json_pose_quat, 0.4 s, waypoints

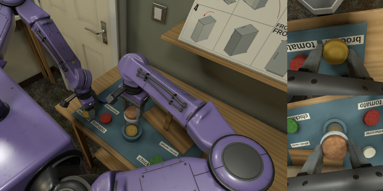R 374 -108 173, 0 0 -100, -6 100 0, 54. L 317 109 31, 0 0 -100, 26 97 0, 55. Base. Camera 75 -360 682, 56 39 -73, 63 -77 7
{"right": {"position": [0.374, -0.108, 0.173], "rotation": [0.000, 0.029, -1.000, -0.002], "gripper": 0.054}, "left": {"position": [0.317, 0.109, 0.031], "rotation": [0.001, 0.132, 0.991, 0.002], "gripper": 0.055}, "base": [0.000, 0.000, 0.000]}

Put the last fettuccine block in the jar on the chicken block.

{"right": {"position": [0.373, -0.114, 0.178], "rotation": [0.000, 0.024, -1.000, -0.002], "gripper": 0.077}, "left": {"position": [0.321, 0.093, 0.069], "rotation": [0.001, 0.126, 0.992, 0.002], "gripper": 0.051}}
